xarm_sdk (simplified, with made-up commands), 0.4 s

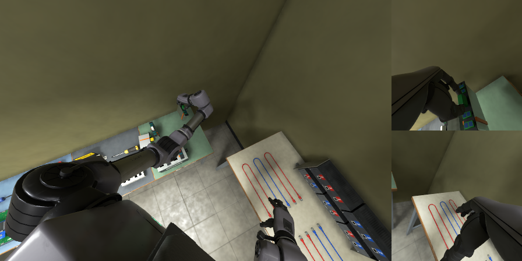R 283 -312 1120, 0 0 -100, 100 0 0, 96, tips 15 -12 123, 26 105 124, 5 106 125, -16 106 122, -40 102 103. L 541 365 1057, -28 17 -95, -31 -95 -8, 10, tips 15 -29 124, 22 -62 125, 5 -45 63, -12 -43 56, -28 -39 51. Base. Camera 206 32 1809, 30 21 -93, 57 -82 0
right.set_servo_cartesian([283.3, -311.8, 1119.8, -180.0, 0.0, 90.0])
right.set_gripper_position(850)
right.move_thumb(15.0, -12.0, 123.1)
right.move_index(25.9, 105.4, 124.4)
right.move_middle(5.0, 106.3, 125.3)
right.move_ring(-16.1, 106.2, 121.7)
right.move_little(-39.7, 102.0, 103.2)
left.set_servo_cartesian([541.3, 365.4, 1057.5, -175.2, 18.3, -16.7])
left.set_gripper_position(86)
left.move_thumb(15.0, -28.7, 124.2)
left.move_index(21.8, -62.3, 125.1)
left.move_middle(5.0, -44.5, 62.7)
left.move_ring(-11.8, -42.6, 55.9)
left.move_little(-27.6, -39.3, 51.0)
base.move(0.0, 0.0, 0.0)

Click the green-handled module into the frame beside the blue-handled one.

right.set_servo_cartesian([283.4, -311.8, 1119.8, -180.0, 0.0, 90.0])
left.set_servo_cartesian([542.0, 365.2, 1060.7, -175.3, 18.1, -17.2])
left.set_gripper_position(0)
left.move_thumb(16.9, -39.0, 121.8)
left.move_index(21.0, -52.7, 122.1)
left.move_middle(5.0, -44.0, 63.3)
left.move_ring(-11.6, -42.2, 56.1)
left.move_little(-27.2, -39.0, 51.7)
base.move(0.2, 0.0, 0.0)
